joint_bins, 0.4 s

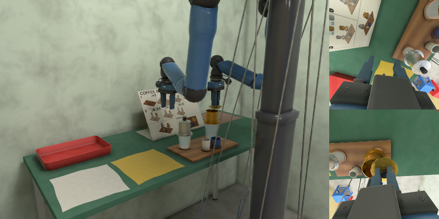R joints -23 -15 129 -1 -114 15, 308 -123 216, 0 -1 -100, 13 -99 1, 16. L joints -17 4 108 0 -112 -64, 438 108 212, 0 0 -100, -99 -17 0, 50. Torso joints 842. Base. Camera -635 949 552, 77 -59 -26, -61 -79 -1

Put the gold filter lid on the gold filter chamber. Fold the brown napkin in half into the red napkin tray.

106 131 123 128 129 145 31 128 128 128 128 128 128 137 128 128 128 128
